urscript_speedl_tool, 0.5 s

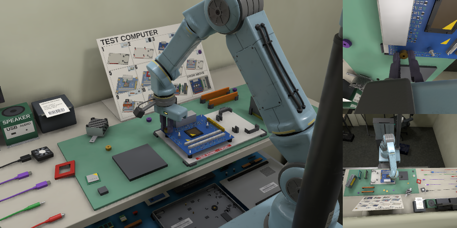R -32 575 909, 0 100 0, 75 0 -66, 16. Base. Camera 625, -1 50 86, 100 2 0

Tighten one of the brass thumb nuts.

speedl(in_tool([0.001, 0.002, 0.002, 0.00, 0.00, 0.28]), a=5)
rq_move(222)
set_base([0.000, 0.000, 0.000])
